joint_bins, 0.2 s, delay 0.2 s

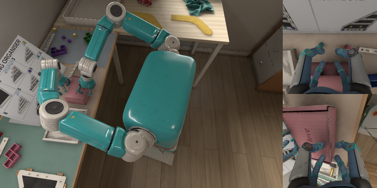R joints 119 30 -94 99 94 -58 -51, 456 53 828, 26 22 -94, -82 56 -10, 39, tips 0 -26 123, 26 0 123, 0 27 123, -27 0 123. L joints 111 29 -98 64 -76 73 23, 612 73 815, 20 4 -98, 82 -55 15, 39, tips 0 26 123, 26 0 123, 0 -26 123, -26 0 123. Torso joints 260. Base. Camera 15 337 1602, 15 -43 -89, -94 -33 0

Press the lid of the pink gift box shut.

133 135 135 129 136 120 123 148 128 119 128 136 128 128 128 136 128 120 128 128 135 133 132 130 132 136 125 139 128 135 128 135 128 128 128 121 128 121 128 128 128 128 128 128
